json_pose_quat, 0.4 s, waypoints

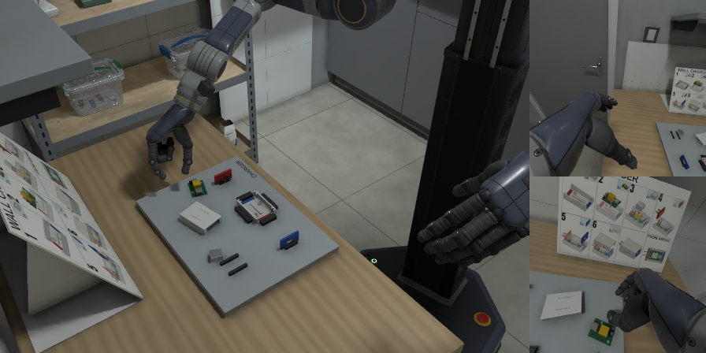R 498 -392 895, 20 31 -93, 85 -53 0, 18, tips 15 24 124, 15 71 125, 6 43 74, -10 40 66, -21 39 59. L 517 183 1122, 12 -65 -75, -99 -10 -7, 96, tips 15 12 123, 21 -106 124, 4 -106 125, -13 -107 122, -28 -104 102. Base. Camera 1041 339 1605, -58 -51 -64, -64 77 -3
{"right": {"position": [0.498, -0.392, 0.895], "rotation": [0.092, -0.860, -0.475, -0.164], "gripper": 0.018, "thumb": [0.015, 0.024, 0.124], "index": [0.015, 0.071, 0.125], "middle": [0.006, 0.043, 0.074], "ring": [-0.010, 0.040, 0.066], "little": [-0.021, 0.039, 0.059]}, "left": {"position": [0.517, 0.183, 1.122], "rotation": [0.211, 0.685, -0.638, 0.282], "gripper": 0.096, "thumb": [0.015, 0.012, 0.123], "index": [0.021, -0.106, 0.124], "middle": [0.004, -0.106, 0.125], "ring": [-0.013, -0.107, 0.122], "little": [-0.028, -0.104, 0.102]}, "base": [0.000, 0.000, 0.000]}

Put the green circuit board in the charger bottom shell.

{"right": {"position": [0.462, -0.370, 0.884], "rotation": [0.093, -0.861, -0.472, -0.165], "gripper": 0.021, "thumb": [0.015, 0.021, 0.125], "index": [0.015, 0.072, 0.126], "middle": [0.005, 0.044, 0.074], "ring": [-0.010, 0.040, 0.067], "little": [-0.021, 0.039, 0.060]}, "left": {"position": [0.516, 0.183, 1.122], "rotation": [0.211, 0.685, -0.638, 0.283]}}
